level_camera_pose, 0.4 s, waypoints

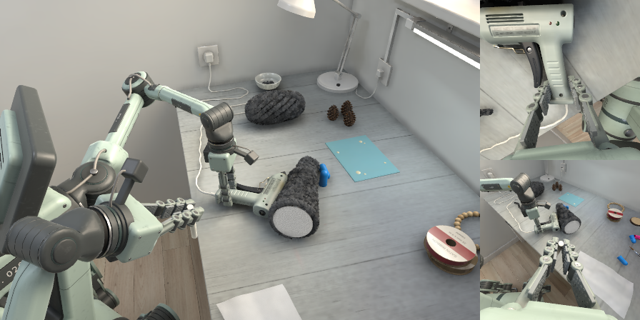R -101 433 396, 47 56 68, 73 17 -66, 9. L -54 680 683, 6 100 -2, -23 -1 -97, 36. Camera 718, -2 64 77, 100 4 0
R475608349547556568573517434009 L486670421506600498477499403036

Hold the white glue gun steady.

R472609354547549573588482455000 L485656421509599494471497404000
